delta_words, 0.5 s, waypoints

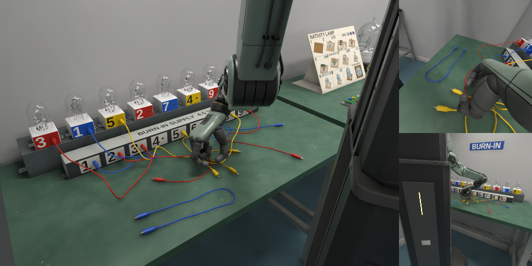R 40 532 703, 17 93 -32, -88 0 -47, 12, tips 23 34 128, 23 78 131, 8 52 89, -13 48 80. Base. Camera 554, 0 51 86, 100 0 0

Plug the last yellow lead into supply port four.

R right 8 down 26 near 13 tipaway 0t500500500i500500501m500501500r500500500 B500500500
